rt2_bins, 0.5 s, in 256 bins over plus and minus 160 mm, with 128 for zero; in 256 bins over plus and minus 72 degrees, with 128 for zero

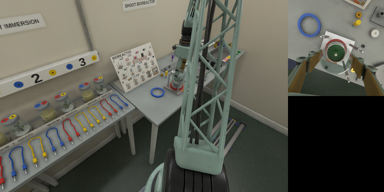R 503 -636 140, 0 0 -100, 26 -97 0, 99. Base. Camera 41 155 738, 54 -48 -69, -67 -74 0

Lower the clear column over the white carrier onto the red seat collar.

0 128 128 117 128 128 128 117 128 128 128
